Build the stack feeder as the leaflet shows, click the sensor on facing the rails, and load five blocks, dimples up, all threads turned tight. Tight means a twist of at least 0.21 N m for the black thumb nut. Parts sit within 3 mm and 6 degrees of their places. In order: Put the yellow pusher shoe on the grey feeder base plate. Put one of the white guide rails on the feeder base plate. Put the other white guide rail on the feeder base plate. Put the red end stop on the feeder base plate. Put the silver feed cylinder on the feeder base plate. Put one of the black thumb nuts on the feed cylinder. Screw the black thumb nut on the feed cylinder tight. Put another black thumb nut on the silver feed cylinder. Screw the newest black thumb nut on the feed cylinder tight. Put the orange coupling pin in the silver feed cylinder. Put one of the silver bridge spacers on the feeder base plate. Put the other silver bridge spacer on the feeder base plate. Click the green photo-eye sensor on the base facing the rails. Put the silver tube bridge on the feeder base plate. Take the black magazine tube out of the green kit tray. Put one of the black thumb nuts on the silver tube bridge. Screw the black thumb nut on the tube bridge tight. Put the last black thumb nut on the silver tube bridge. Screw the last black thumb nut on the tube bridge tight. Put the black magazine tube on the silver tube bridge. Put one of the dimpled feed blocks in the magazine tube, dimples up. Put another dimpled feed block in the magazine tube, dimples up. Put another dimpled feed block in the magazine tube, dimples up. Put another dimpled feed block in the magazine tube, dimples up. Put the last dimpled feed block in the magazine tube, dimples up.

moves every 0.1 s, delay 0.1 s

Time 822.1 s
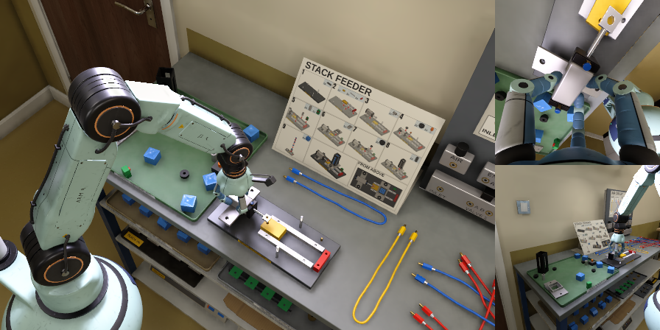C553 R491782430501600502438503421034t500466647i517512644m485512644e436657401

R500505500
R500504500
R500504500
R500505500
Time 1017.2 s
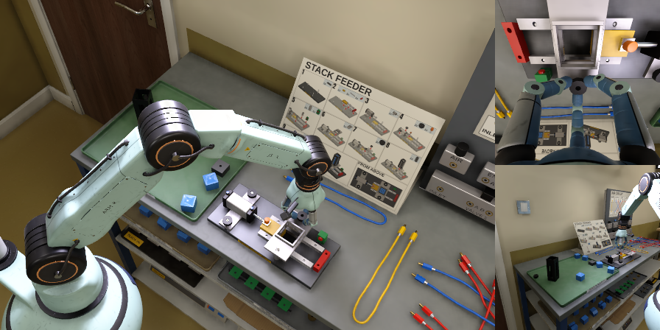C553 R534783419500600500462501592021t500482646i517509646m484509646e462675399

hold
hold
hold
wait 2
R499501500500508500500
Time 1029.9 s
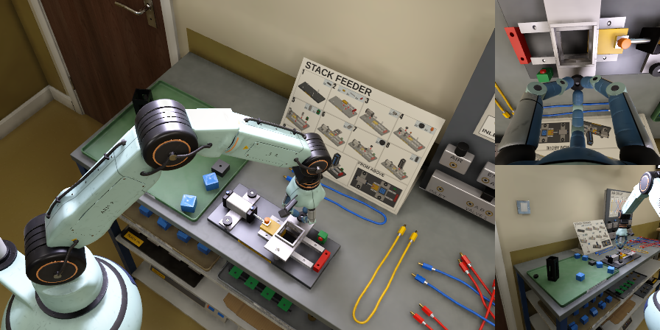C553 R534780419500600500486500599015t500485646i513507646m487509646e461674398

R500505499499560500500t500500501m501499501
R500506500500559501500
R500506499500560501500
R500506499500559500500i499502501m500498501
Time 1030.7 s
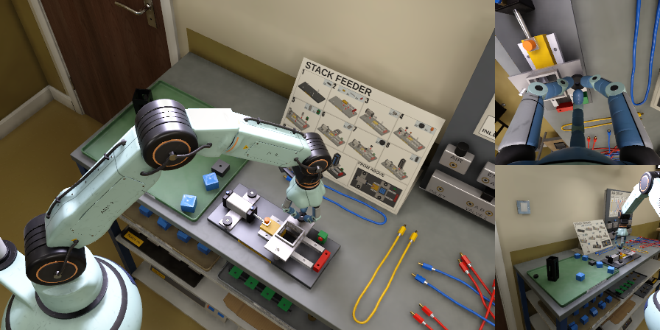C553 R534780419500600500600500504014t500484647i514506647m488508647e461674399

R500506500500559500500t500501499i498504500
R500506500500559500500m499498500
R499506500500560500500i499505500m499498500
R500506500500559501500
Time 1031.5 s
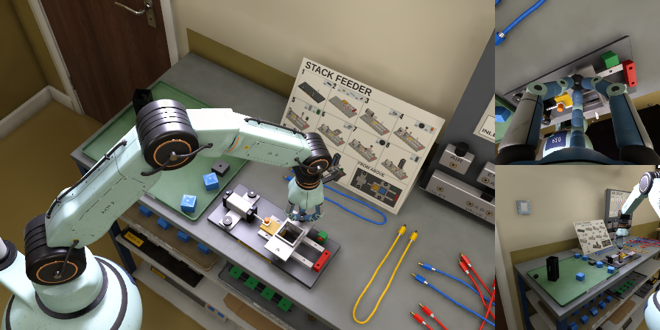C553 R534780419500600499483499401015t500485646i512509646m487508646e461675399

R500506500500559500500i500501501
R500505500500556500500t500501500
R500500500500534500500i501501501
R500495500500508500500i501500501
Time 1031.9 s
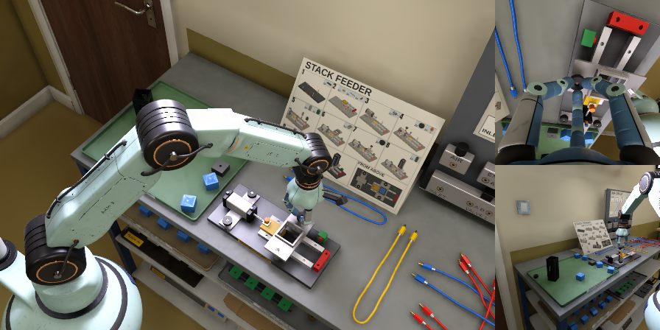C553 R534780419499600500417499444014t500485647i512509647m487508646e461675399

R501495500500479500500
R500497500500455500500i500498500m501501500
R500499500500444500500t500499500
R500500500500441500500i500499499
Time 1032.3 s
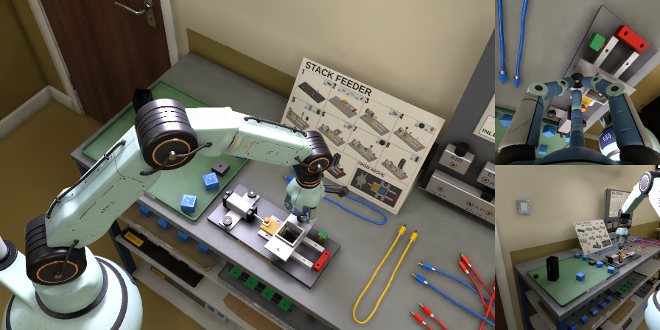C553 R534779419499600500447499415014t500485646i513508647m486507647e461674398

R500500499500442500500m500501500
R500500499500442500500
R500500500500442500500
R500501500500442500500
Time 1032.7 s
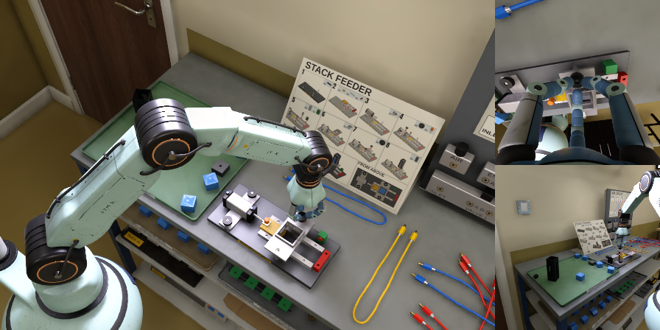C553 R534779419500600499533500406015t500485646i513508646m487508647e461674398

R500500500500442500500
R500500500500441500500
R500500500500441500500
R500500500500442501500
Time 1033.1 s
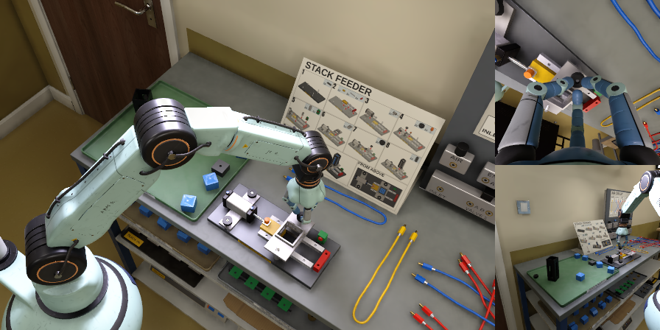C553 R534779419500600500594500466015t500485646i513508646m487508647e461674398

R500500500500442501500
R500501500500442500500
R500501500500443500500
R500500500500442500500
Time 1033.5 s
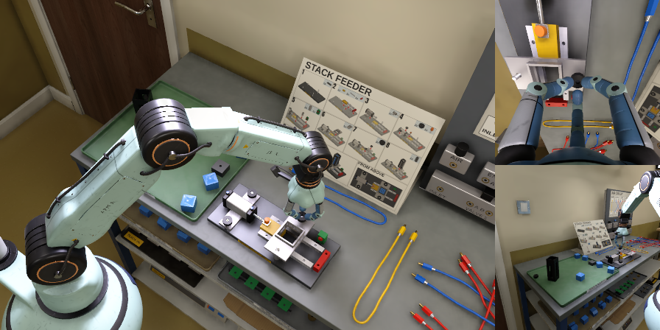C553 R534779419500600500580500561015t500485646i513508646m487508647e461674398

R500500500500441500500
R500500500500442500500
R500500500499442500500
R500500500499442500500
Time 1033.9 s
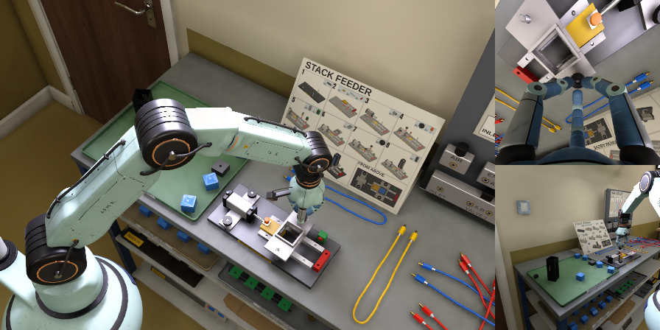C553 R534779419499600500513500599015t500485646i513508646m487508647e461674398

R500500500500443500500
R500501500500446500500
R500506500500467500500
R500510500500488500500
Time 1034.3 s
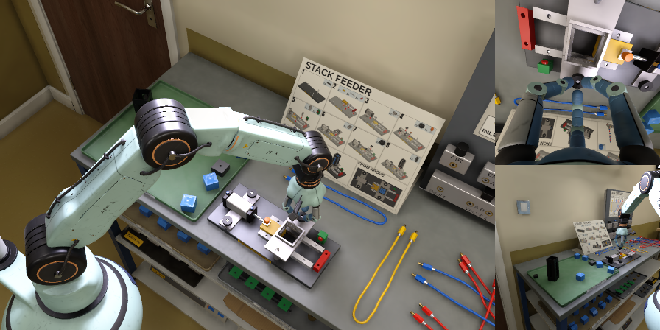C553 R534779419500600499438500578015t500485646i513508646m487508647e461674398

R500508500
hold
hold
R500506499500525501500
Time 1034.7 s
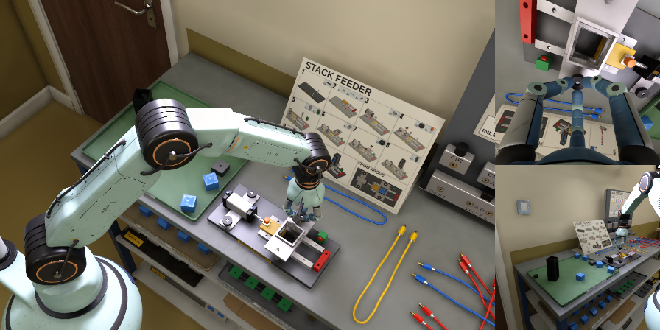C553 R534780419500600500434500575014t500484646i514508646m488507645e461674399

R500506499500550501500m498501502
R500506499499559501500
R499506499499560501500i499500500m497501503
R499506499499560500500
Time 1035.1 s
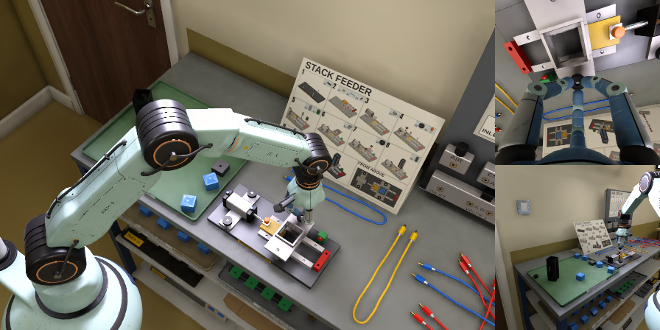C553 R534780419500600500509500600014t500485646i514507646m489508645e461675398

R499506499500559501500i498501500m496501503
R499506499500558501500m495501503
R499506499500559501500i498501500m495501503
R499506500500560501500m494500504
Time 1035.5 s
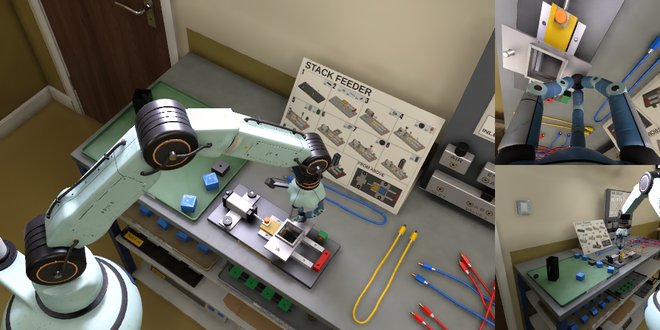C553 R534780419501600500582500557014t500485646i514507647m489508645e461674398

R500506500500559501500
R500506500500560501500
R499506500501560501500m493501504
R498507500501560501500i501499500
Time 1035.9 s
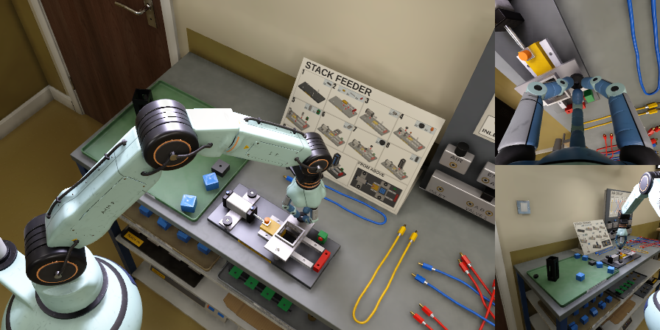C553 R534780419500600499596500472013t500484646i512508647m489507646e461675399

R499507500500560501500m492502504
R499507501500560500500
R499507501501559500500m491503505
R499507501501559500500
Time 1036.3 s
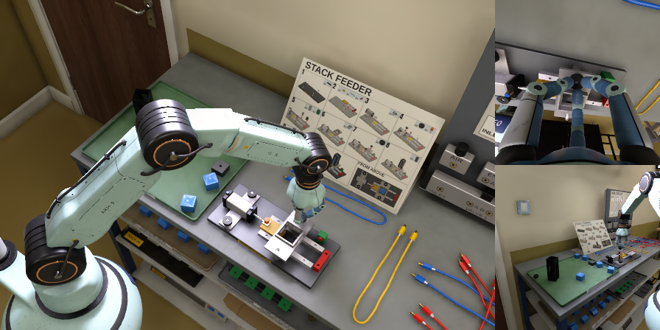C553 R534780418500600499549499413013t500485646i513507647m488507646e461675399

R500507501501560500500m491503505
R500507501500559500500m490503505
R500507501500559500500
R501507501501559500500m490504504
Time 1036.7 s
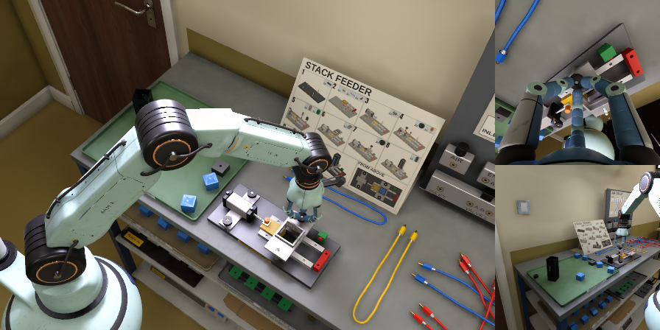C553 R534780419500600499453499411013t500485646i513507647m488507646e461675399

R501506500500555500500m489504504
R501502500500535500500
R500497501500509499500
R500496501500479499500
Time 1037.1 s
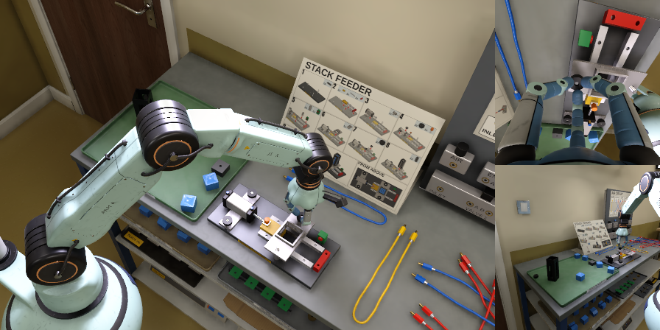C553 R534780418499600500416499446017t500485646i513507647m483509649e461675398

R500497500500454500500m503499499
R500500500500444500500m507497497
R500500500500443500500m508497497
R500500500500443500500
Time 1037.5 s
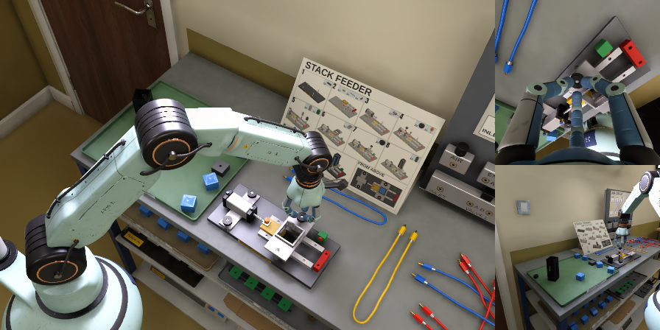C553 R534779419500600500479500402016t500484646i513507647m484508648e461674398

R500500500500441500500
R500500499500441500500
R500500499500442500500
R500500500500442500500
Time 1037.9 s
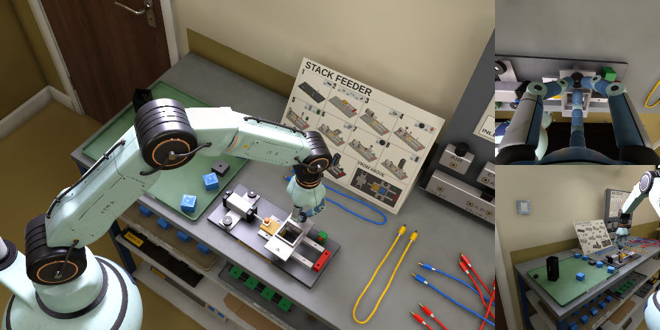C553 R534779419500600500554500416015t500484646i513507647m487507647e461674398

R500501500500442500500
R500501500500442500500
R500500500499442500500
R500500500499442500500
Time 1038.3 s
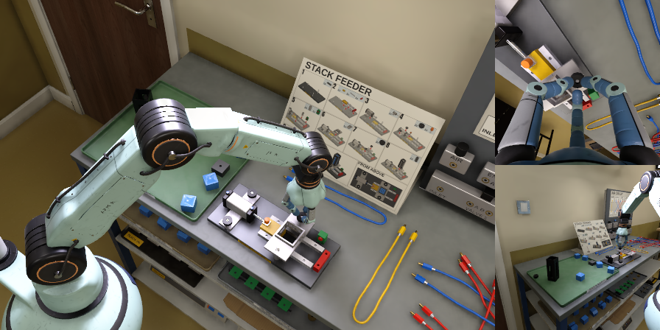C553 R534779419500600500599500489015t500484646i513507647m487507647e461674398

R500500500500442501500
R500500500500442501500
R500500500500442500500
R500500500500443500500
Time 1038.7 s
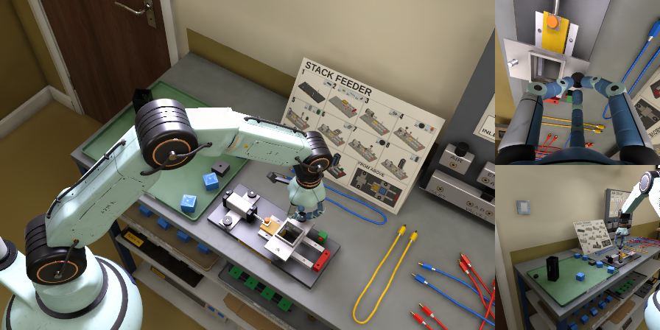C553 R534779419500600500563500578015t500484646i513507647m487507647e461674398

R500500500500443500500
R500501500500442500500
R500500500500442500500
R500500500500442500500
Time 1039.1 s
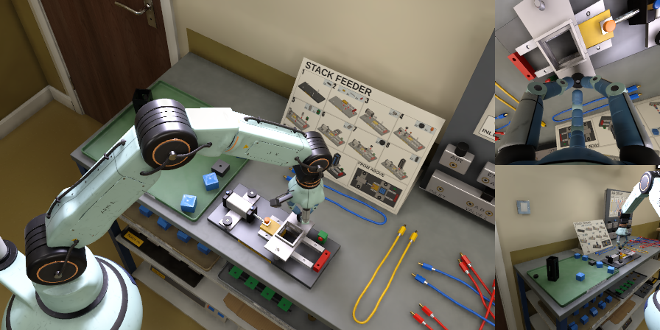C553 R534779419500600500480500598015t500484646i513507647m487507647e461674398

R500501500499446500500
R500506500499467500500
R500510500500488500500
R500508500
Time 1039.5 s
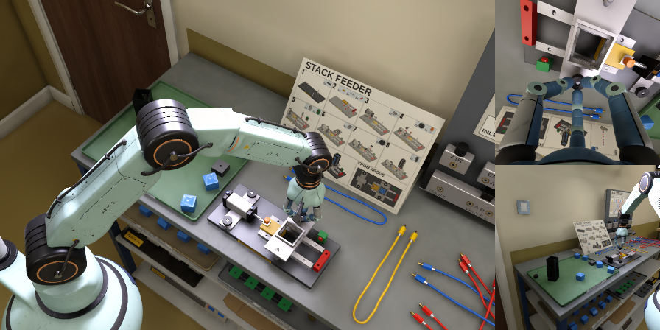C553 R534780419500600500433500574014t500484646i514507647m488507646e461675399

R499507499i499500500
Rm499501501
hold
R499506499499505501500m499502502
R499506498499525501500i499501500m499502502
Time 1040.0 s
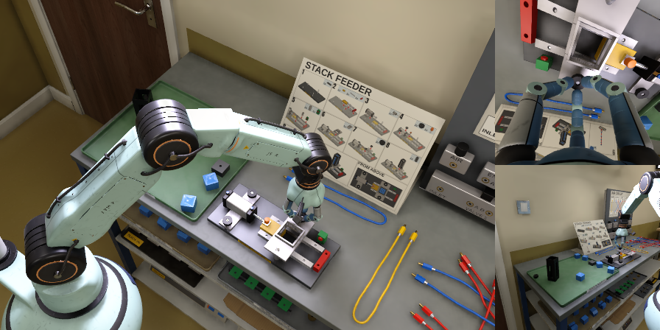C553 R534780419500600500434500575014t500485646i514507647m487507645e461675399

R499506498500547500500
R499506499500557500500m498501502
R499506499499559501500
R499506499499559501500i498501500m497500503
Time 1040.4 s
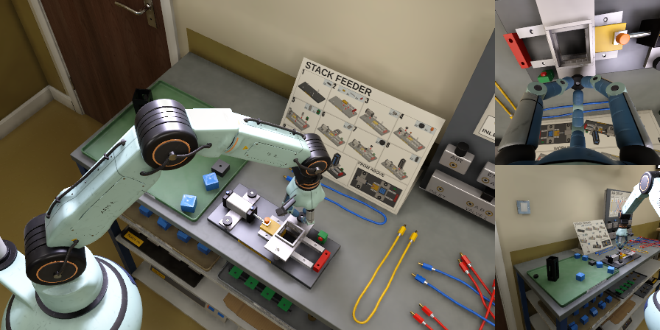C553 R534780419501600500485500599014t500485646i514507647m488508646e461674398

R499506499500559501500m497500503
R499506499500559501500
R499506499500559501500i498501499m496500503
R499506500500559501500
